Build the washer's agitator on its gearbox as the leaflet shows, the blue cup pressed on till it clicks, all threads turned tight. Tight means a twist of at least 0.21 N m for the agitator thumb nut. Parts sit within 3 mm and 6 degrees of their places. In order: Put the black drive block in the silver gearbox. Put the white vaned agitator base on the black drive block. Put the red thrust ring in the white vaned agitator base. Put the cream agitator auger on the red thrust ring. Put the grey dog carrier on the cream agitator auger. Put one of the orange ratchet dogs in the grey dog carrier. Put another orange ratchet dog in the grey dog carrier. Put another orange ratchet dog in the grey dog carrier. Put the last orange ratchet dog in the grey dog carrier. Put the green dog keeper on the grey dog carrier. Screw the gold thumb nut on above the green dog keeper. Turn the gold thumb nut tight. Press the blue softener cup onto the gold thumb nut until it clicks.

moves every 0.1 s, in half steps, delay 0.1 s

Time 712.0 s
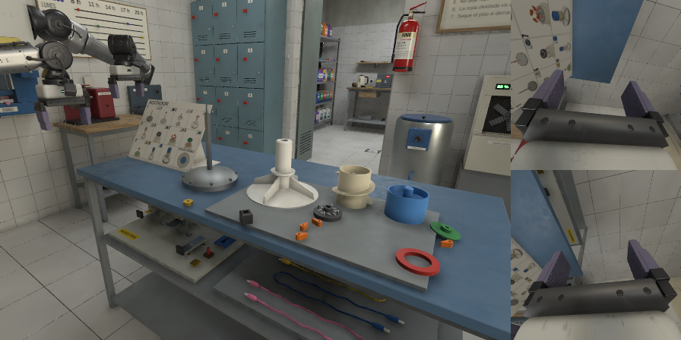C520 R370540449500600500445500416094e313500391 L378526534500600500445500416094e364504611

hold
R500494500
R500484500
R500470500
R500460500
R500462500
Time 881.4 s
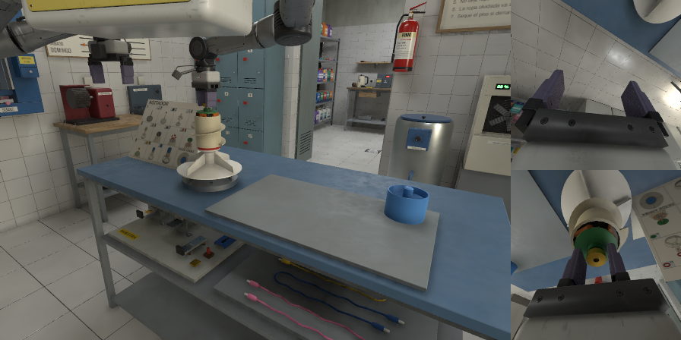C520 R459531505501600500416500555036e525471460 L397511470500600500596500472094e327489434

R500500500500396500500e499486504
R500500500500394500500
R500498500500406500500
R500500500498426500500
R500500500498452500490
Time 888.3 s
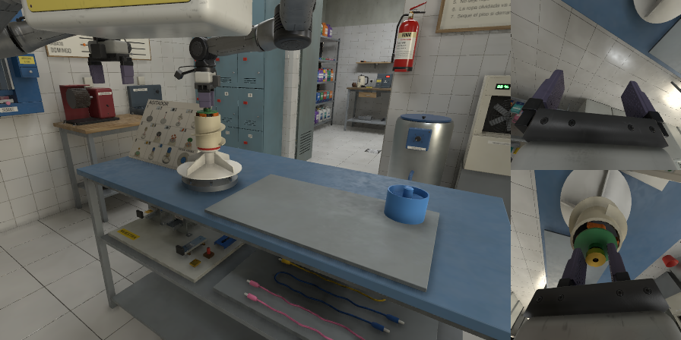C520 R459532505500600500489500599036e525473460 L397511470500600500596500472094e327489434

R500500500500396500500
R500500500500396500500
R500500500500394500500
R500500500500394500500e499486504
R500500500500396500500
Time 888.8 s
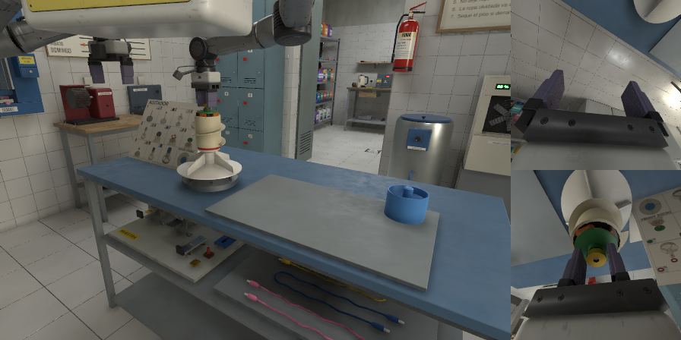C520 R459532505501600500411501546036e525470461 L397511470500600500596500472094e327489434

R500498500500396500500
R500500500500398500500
R500500500500414500500
R500500500500436500490e498492502
R498500500500466500500
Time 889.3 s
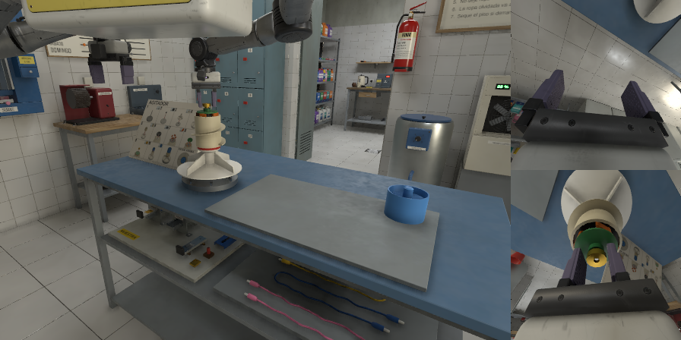C520 R459532505501600500406501467036e525468461 L397511470500600500596500472094e327489434

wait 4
R502500500500500500496
hold
hold
hold
R502500500500526500500
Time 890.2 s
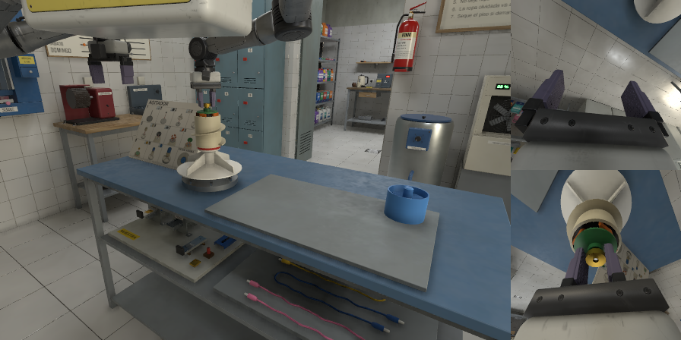C520 R459532505501600500407501462029e525468461 L396511470500600500596500472094e327489434

R502500500500554500500
R502500500500580500500
R500500500500600502500e500504500
R500500500500610502500
R502500500500610500500
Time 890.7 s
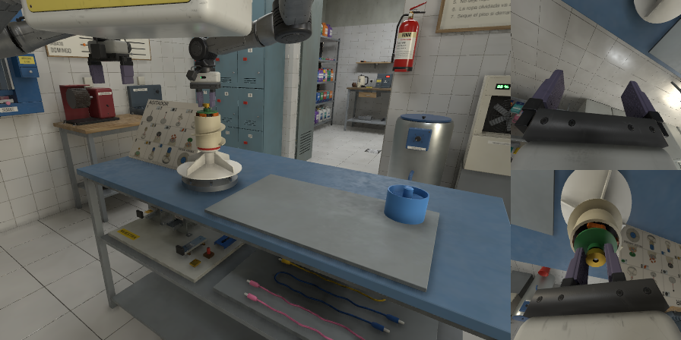C520 R459532505500600500404500527029e525469461 L397511470500600500596500472094e327489434

R502500500500612500500
R502500500502612500500e502508498
R500500500502612500500
R500500500500610500500
R500500500500610502500
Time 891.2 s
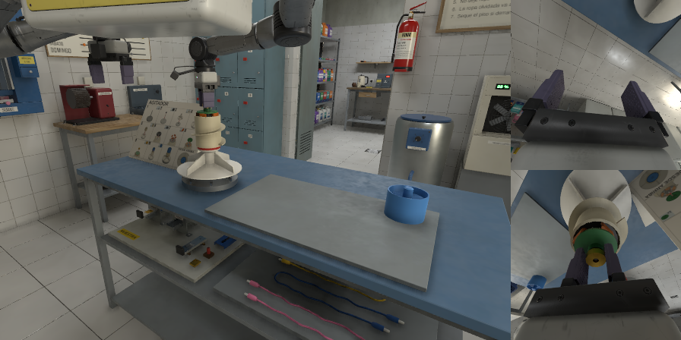C520 R459532505501600500474500596029e525473460 L397511470500600500596500472094e327489434

R500500500502610502500e500508500
R500500500502610500500
R502500500500612500500
R502500500500612500500
R502500500502610500500e499512496
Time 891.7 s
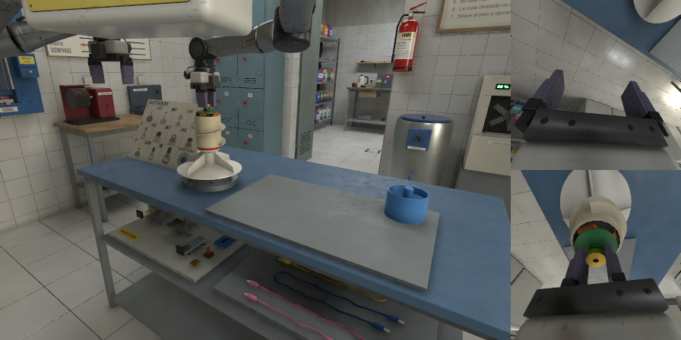C520 R459532505501600500569499572029e525477459 L396511470500600500596500472094e327489434

R500500500502612500500
R502500500500610500500
R502500500500610500500
R502500500500612500500e497514496
R502500500500612500500
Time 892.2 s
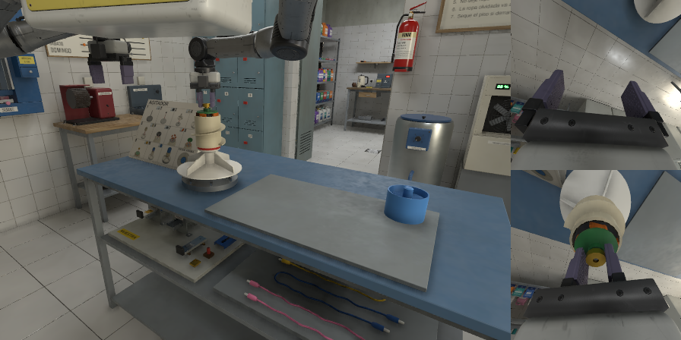C520 R459532505501600500598499479029e524481457 L396511470500600500596500472094e327489434

R502500500502612500500
R502500500502610500500
R502500500500610500500e495518493
R502500500500612500500
R502500500500608500500
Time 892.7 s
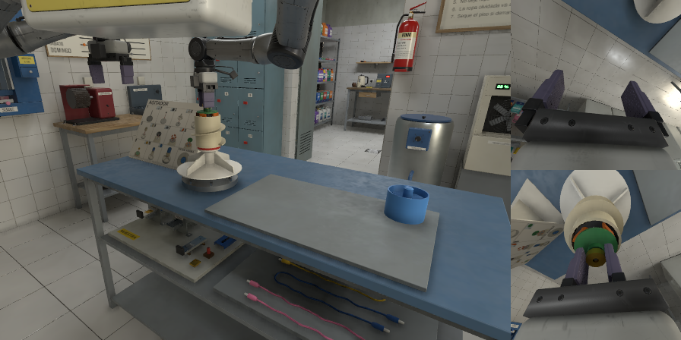C520 R459532505501600500532499405029e523486455 L396511470500600500596500472094e327489434

R502500500502590500500
R502500500502568500510e497512494
R502500500500538500507
hold
hold
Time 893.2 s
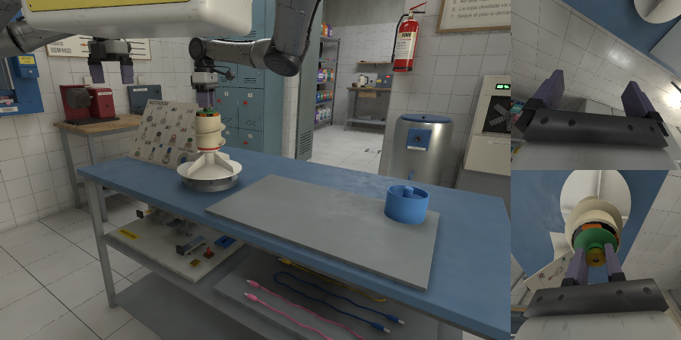C520 R459532505501600499470500405029e522489454 L396511470500600500596500472094e327489434

hold
hold
R498500500500496500500
R498500500500476500500
R500500500500450500500
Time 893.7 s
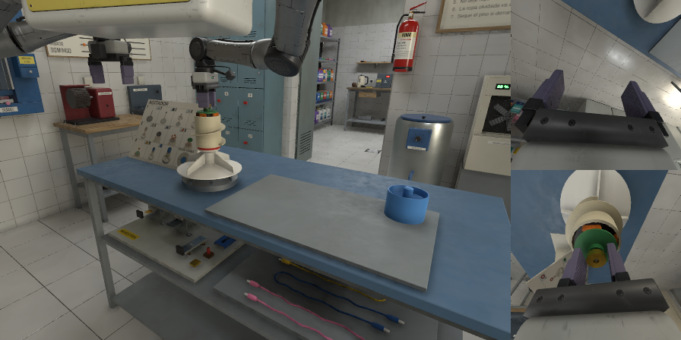C520 R459532505501600499473500404036e522489454 L397511470500600500596500472094e327489434

R500500500500424500500
R500500500500406500500e510476510
R500500500500398500500
R500500502500396500500
R500500500498396500500
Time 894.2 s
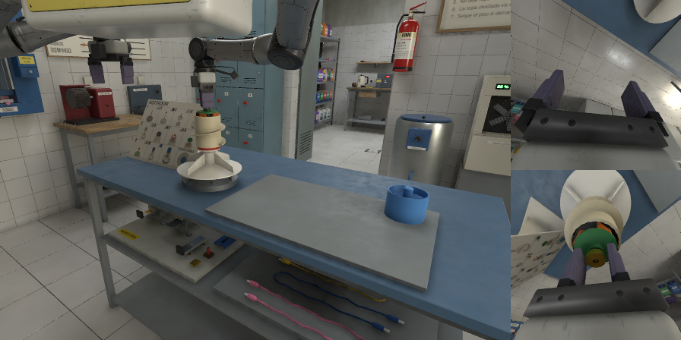C520 R459532505501600500549500413036e524484456 L397511470500600500596500472094e327489434

R500500500498396500500
R500500500500394500500e506478509
R500500500500394500500
R500498500500396500500
R500500500500396500500
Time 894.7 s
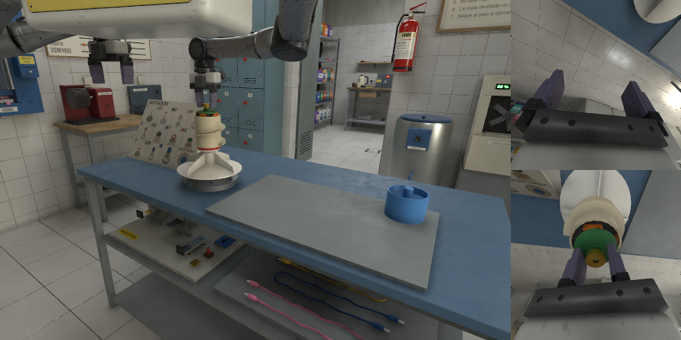C520 R459532505501600500600499492036e525479458 L397511470500600500596500472094e327489434

R500500500500396498500e501480506
R500500500498396498500
R500498500498396500500
R500500500500396500500
R500500500500396500500e503484504
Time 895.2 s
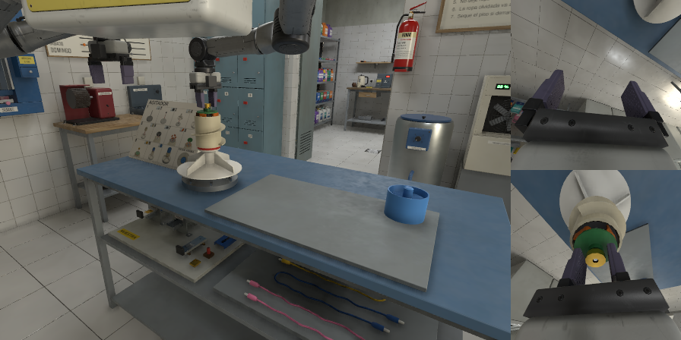C520 R459532505501600500563499578036e525475459 L397511470500600500596500472094e327489434

R500500500500394500500
R500500500500394500500
R500500500498396500500
R500500500498396500500e499484504
R500500500500396500500
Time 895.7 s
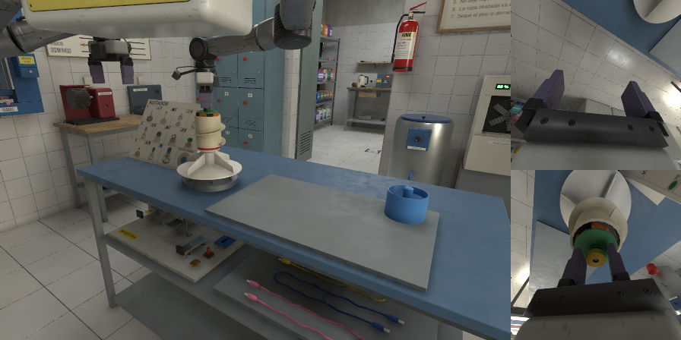C520 R459532505500600500471500596036e525472460 L397511470500600500596500472094e327489434

R500500500500396500500
R500500498500398500500
R500500500500414500500
R500500502500436500485
R500500500500466500500
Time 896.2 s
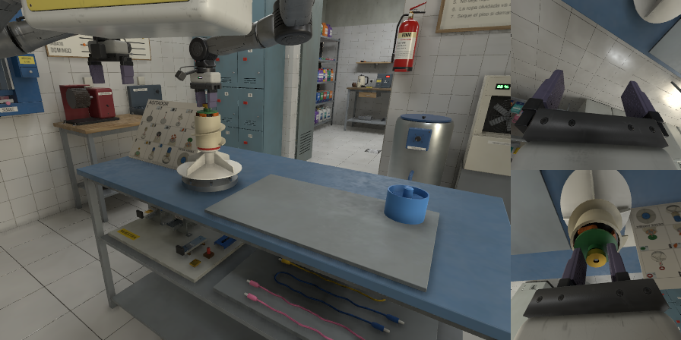C520 R459532505500600500408500539036e525470460 L397511470500600500596500472094e327489434

hold
hold
R500500500500500500500
hold
hold
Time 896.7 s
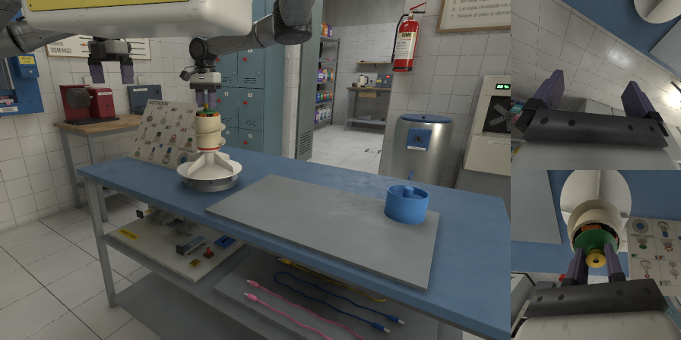C520 R459532505500600500405500530029e525470460 L396511470500600500596500472094e327489434

hold
R502500500500500500490
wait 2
R502500500500524500500e500494502
R500500500500552500500
R502500500500580500500
R502500500500598500500
R502500500500606500500
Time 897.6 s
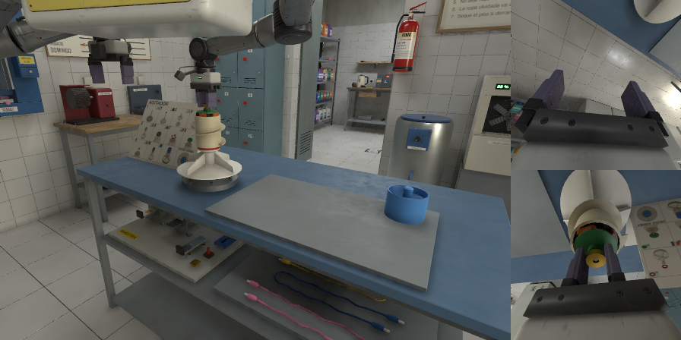C520 R459532505500600500427500568029e525471460 L396511470500600500596500472094e327489434

R502500500500608500500e502508498
R502500500500608500500
R502500500498608500500
R502500500498608500500e500510498
R502500500498608500500
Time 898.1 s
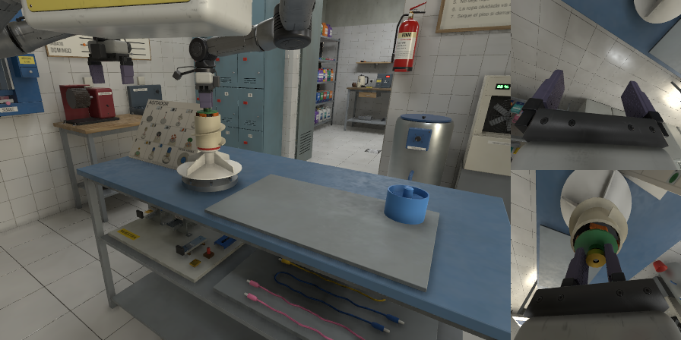C520 R459532505500600500518500598029e525474459 L396511470500600500596500472094e327489434

R502500500500608500500
R502500500500608500500
R502500500498608500500e503512493
R502500500500608502500
R502500500500608502500
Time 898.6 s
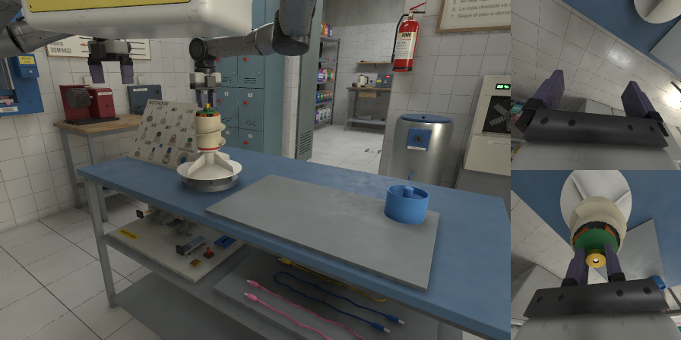C520 R459532505500600500592500538029e525478458 L396511470500600500596500472094e327489434

R502500500500604502500e499514496
R502500500498576502500
R500500500498544502500
R500500500500530502500
R500500500500526500500
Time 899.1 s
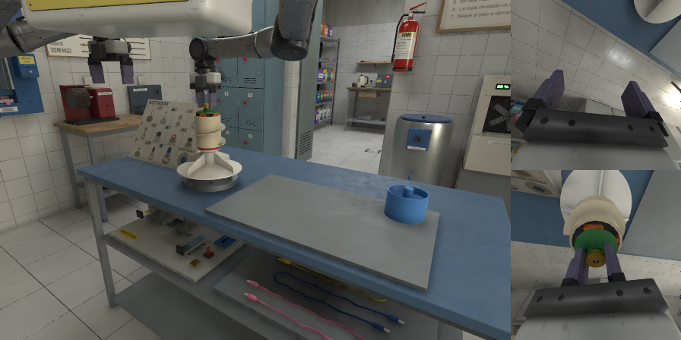C520 R459532505500600500595500470029e525480457 L397511470500600500596500472094e327489434

R502500500500526500500
R502500500500526502500
R502500500500526502500
R500500500500528500500
R500500500500528500500
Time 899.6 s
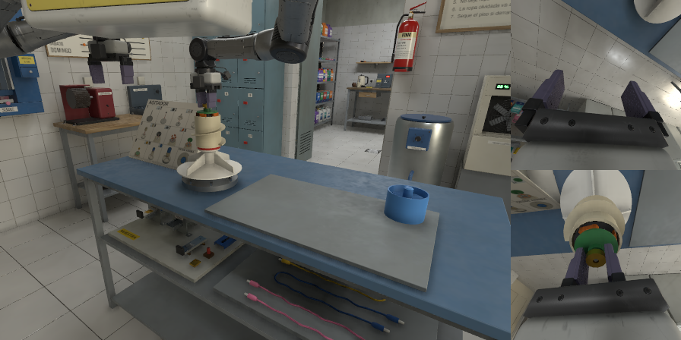C520 R459532505500600500585500448029e524482457 L396511470500600500596500472094e327489434

R500500500500526500500
R500500500500520500500
R500500500500514500500
R500500500500494500500
hold
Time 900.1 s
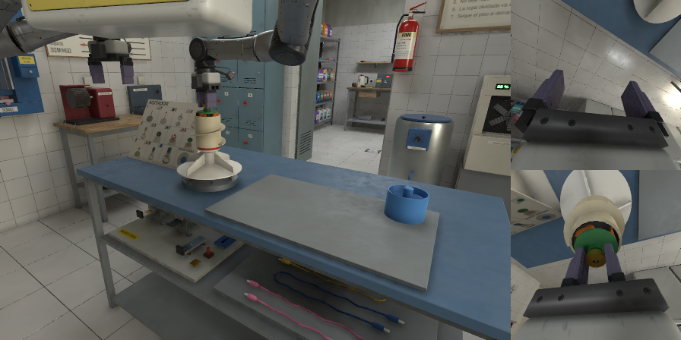C520 R459532505500600500576500434029e524483456 L397511470500600500596500472094e327489434

hold
hold
hold
R500500500500498500511
hold
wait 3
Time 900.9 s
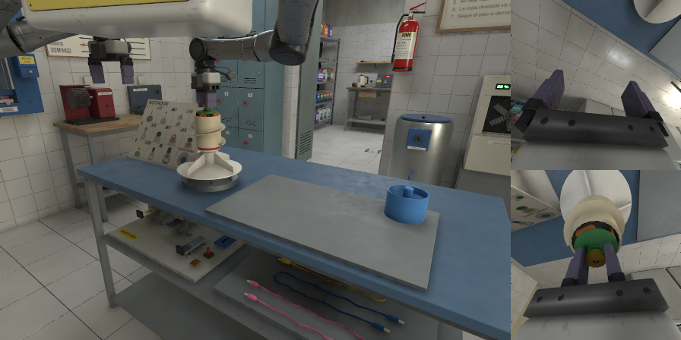C520 R459532505500600500578500438037e524483456 L397511470500600500596500472094e327489434

hold
hold
hold
R500484500
R502468500
R516462501500494500500
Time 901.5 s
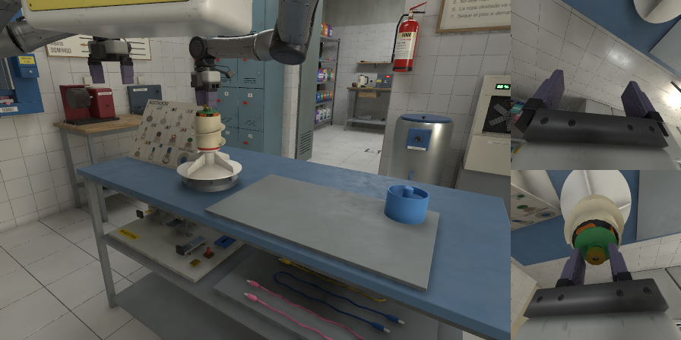C520 R459529505500600500578500438040e525481457 L397511470500600500596500472094e327489434

R533468502500488500500
R547478503500484500500
R558492503500478500500
R575504500500472500500
R593514499500468500500e580496483
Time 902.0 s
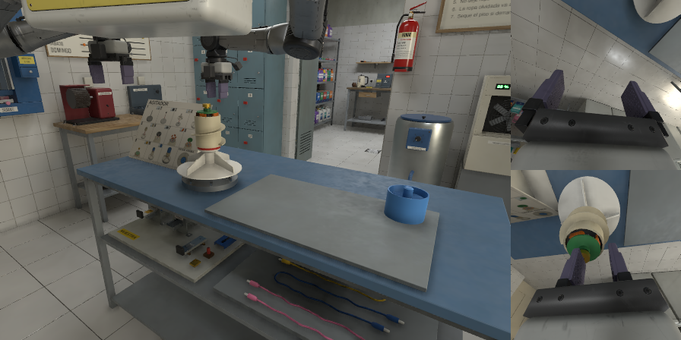C520 R472524506500600500588500453040e537479456 L396511470500600500596500472094e327489434

R605522496500464500500
R607526494500462500500
R606530488498464498500
R605532484500464498500
R606530482500464500500e579498456
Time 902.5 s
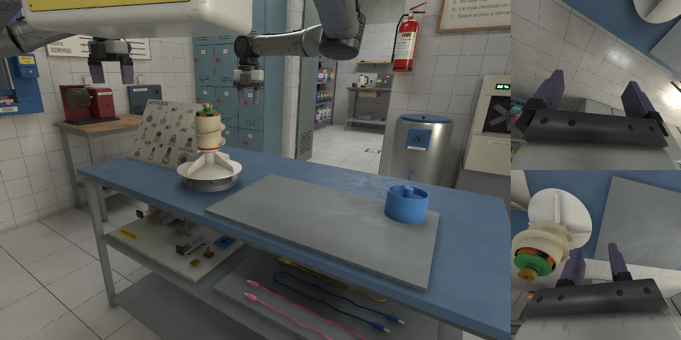C520 R501531503500600500599500485040e560480447 L397511470500600500596500472094e327489434

R606530478500464500500e577496453
R605530474500464500500e572494452
R602532470500462500500e569498446
R602530468500462500500
R602532467500464500500
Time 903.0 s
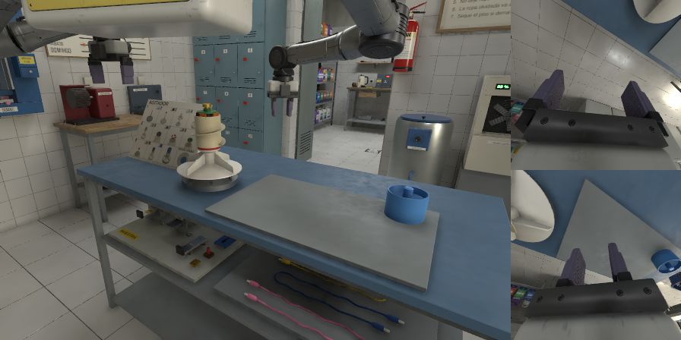C520 R529540496500600500598500520040e579479433 L397511470500600500596500472094e327489434

R598530461500464500500
R598530457500462498500
R597532453500462498500
R595530452500462500500e547486438
R592530446500462500500
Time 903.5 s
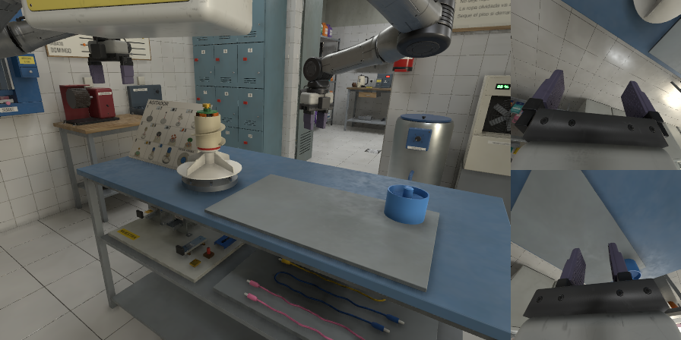C520 R555548484500600500585500552040e594478416 L397511470500600500596500472094e327489434

R589530444500464500500
R588532439500462500500
R585530435500462498500
R583530431500462498500
R578530430500462500500
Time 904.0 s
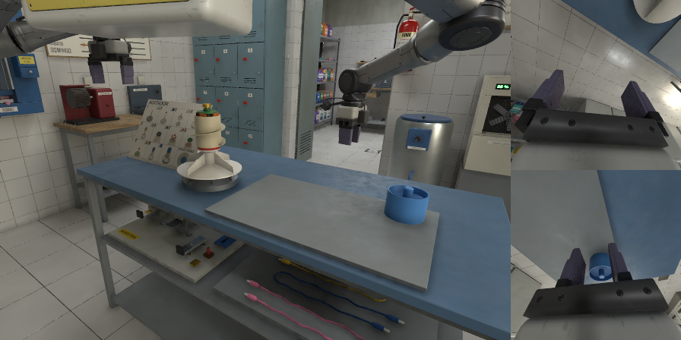C520 R579556467500600500562500578040e603475397 L397511470500600500596500472094e327489434

R578532426500464500500
R575532425500464500500e519482439
R573532421500464500500
R571530421500464500500
R565528427500466500500
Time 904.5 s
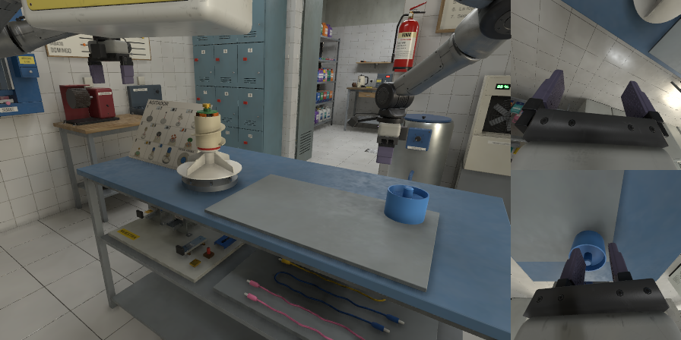C520 R599565447500600500532500595040e608471381 L397511470500600500596500472094e327489434

R557524436500470500500
R540518454500478498500
R527512468500486498500
R512506486
R503502495500498500500
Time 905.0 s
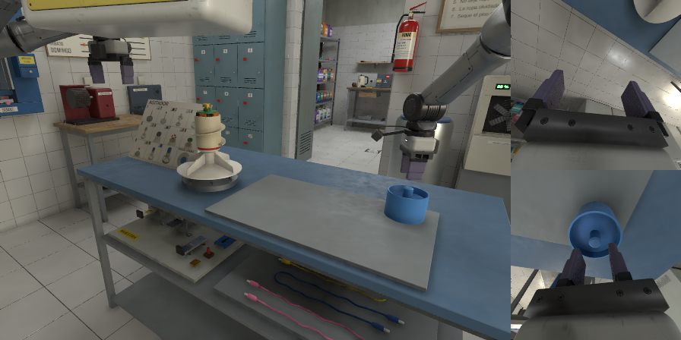C520 R609569435500600500515500599040e609469373 L397511470500600500596500472094e327489434

hold
hold
R500512502
R498524502
R496536501
R498542500498500500500
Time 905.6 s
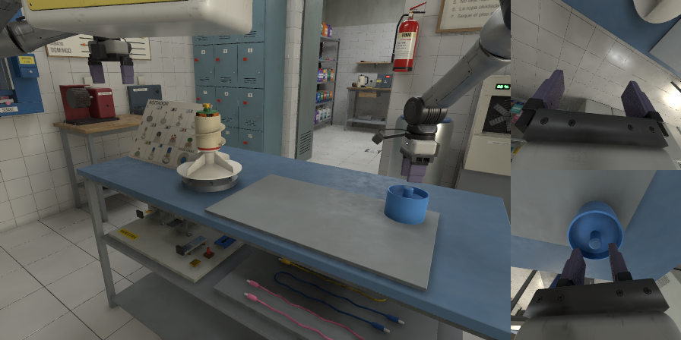C520 R609573435500600500515500599040e608472375 L397511470500600500596500472094e327489434

R500544500
R500540502500500500500
R500534500
R500524500
R500512500
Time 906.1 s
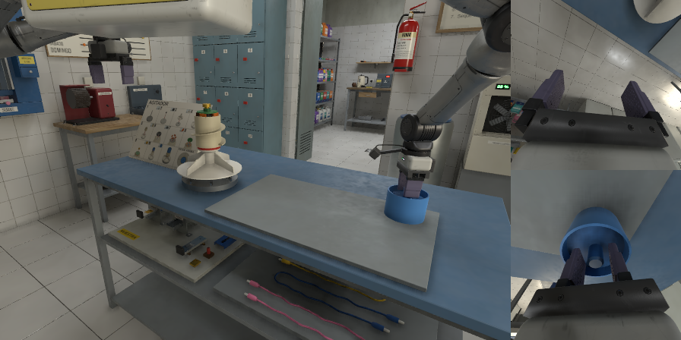C520 R608583435500600499515501599040e606478379 L397511470500600500596500472094e327489434

hold
hold
R500500500500500500478
hold
hold
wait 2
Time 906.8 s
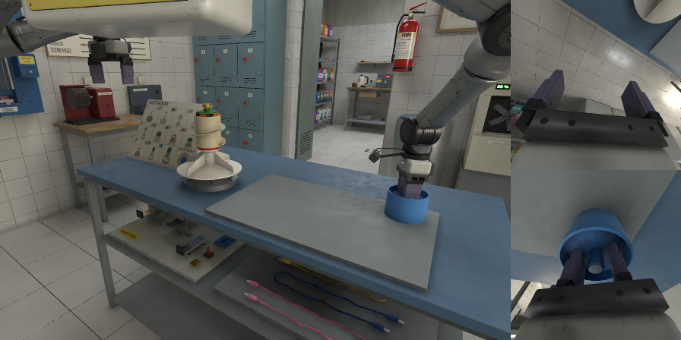C520 R609584436500600500515500599033e606479380 L397511470500600500596500472094e327489434

hold
hold
hold
R500500500500500500492
Re501494506
hold
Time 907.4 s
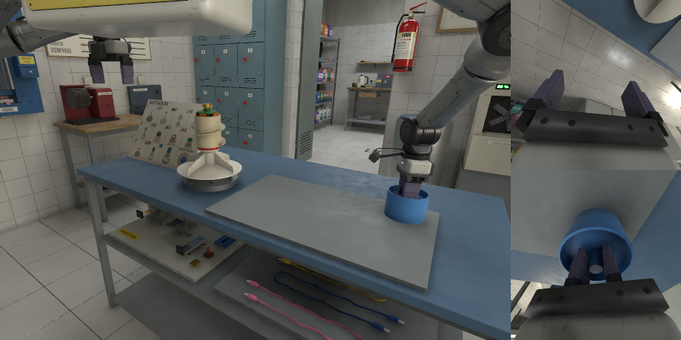C520 R608584435500600500515500599023e606478380 L397511470500600500596500472094e327489434

hold
hold
R498484500
R494468503500502500500
R480456510500510500500
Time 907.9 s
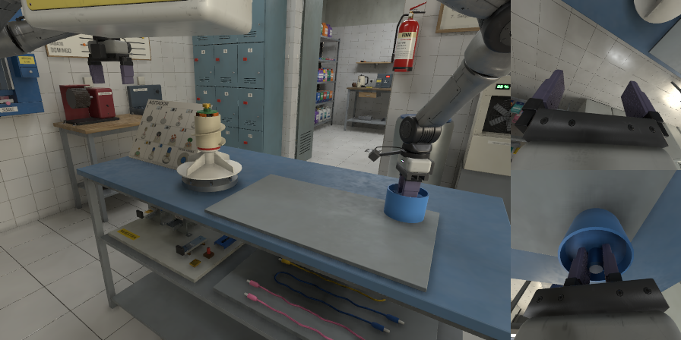C520 R608581436500600500515500599023e607476379 L397511470500600500596500472094e327489434

R463454519500516500500
R448458526500520500500
R442464527500522500500
R431462531500526500500
R422458537500532502500
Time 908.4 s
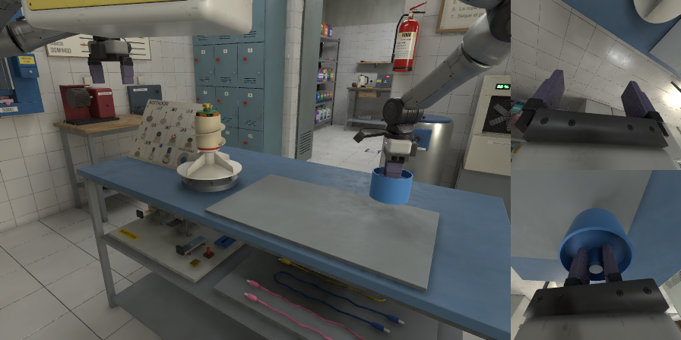C520 R594570442500600500534500594023e608473380 L397511470500600500596500472094e327489434

R412454541500534502500
R410452541500536500500
R410452541500536500500e492504544
R410452541500536502500e489504551
R411452543500536502500
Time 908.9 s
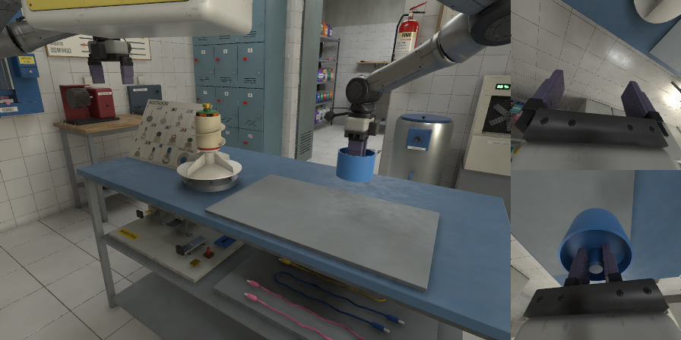C520 R570557453500600500563500578023e606474389 L397511470500600500596500472094e327489434

R408452542498536500500
R408454542498536500500
R411452543500536500500
R410452541500536500500
R410452541500536500500e464508570
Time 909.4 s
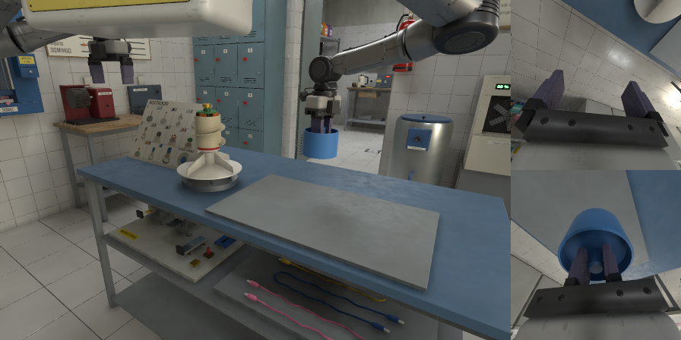C520 R546544465500600500585500553023e599478406 L397511470500600500596500472094e327489434

R410452541500536502500e459504573
R411452543500536502500e455504574
R410452541500536500500
R408452542500536500500
R410452541500536500500
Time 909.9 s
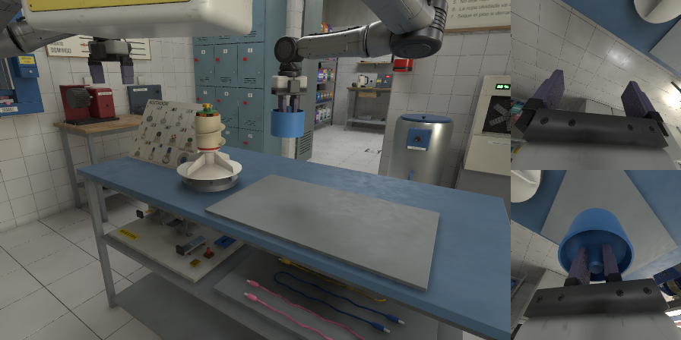C520 R521531476500600500598500522023e586480426 L397511470500600500596500472094e327489434

R410452541500536500500
R410452541500536500500
R410454541500534502500
R411452543502534502500e424484561
R410452541502536500500e420476560
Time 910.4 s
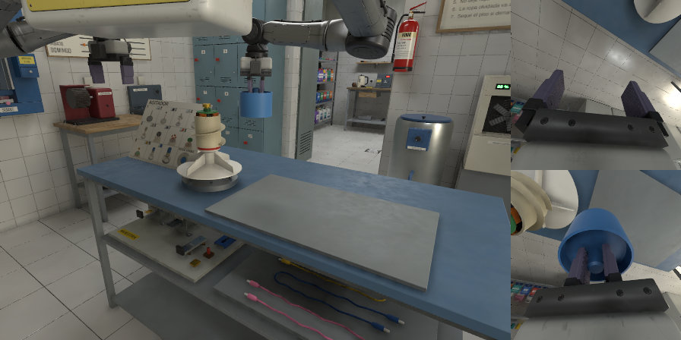C520 R497518487500600500599500489023e566478444 L397511470500600500596500472094e327489434

R408454542500538500500
R408460542500538500500
R409470544500536500500
R412478541500536500500
R423492535500532502500
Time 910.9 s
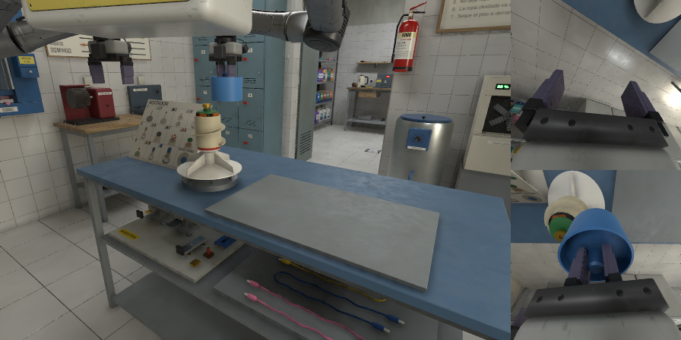C520 R472509499500600500589500455023e541474457 L397511470500600500596500472094e327489434

R436504528502526502500
R453510521502520500500
R466510517502516500500
R476510513500512500500
R481510510500508500500
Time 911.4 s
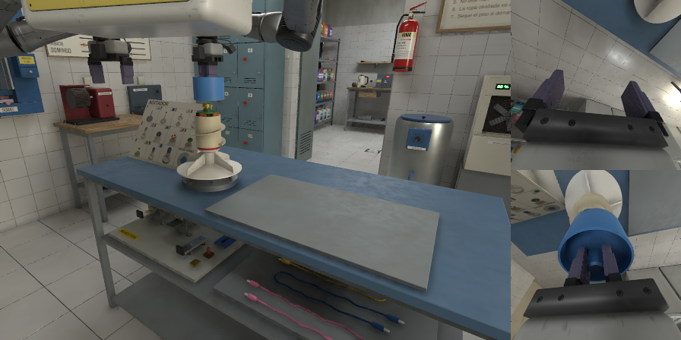C520 R460511504500600500580500439023e527474459 L397511470500600500596500472094e327489434

R489506506
hold
hold
hold
R500512500
R502526500
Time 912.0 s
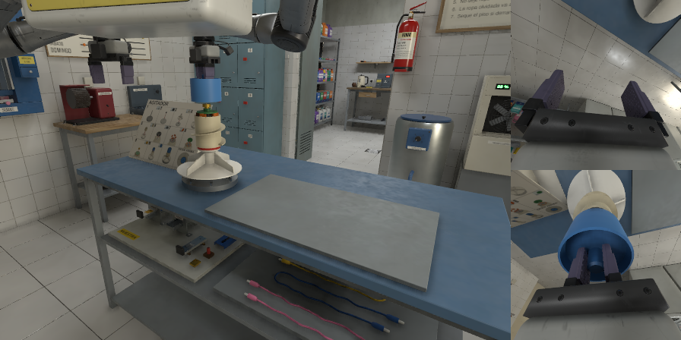C520 R459512505500600501579500438023e526475459 L397511470500600500596500472094e327489434

R502538500
R500540500500502500500e503514493
R500538500
R500532502
R500526500
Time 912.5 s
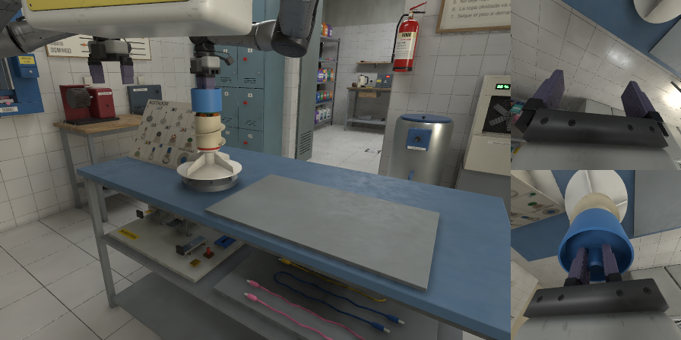C520 R459522505500600500578500437023e525479458 L397511470500600500596500472094e327489434

R500518500
R500510500
hold
R500500500
hold
R500500500
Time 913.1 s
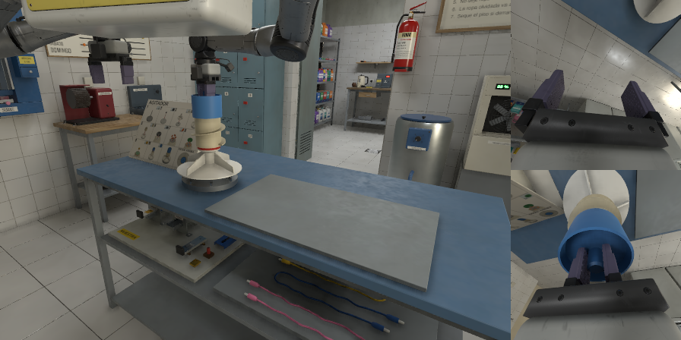C520 R459525505500600500578500437023e525480457 L397511470500600500596500472094e327489434

R500502500
R500506500
R500506500
R500508500
R500512500
R500514500
R500518500
R502520500
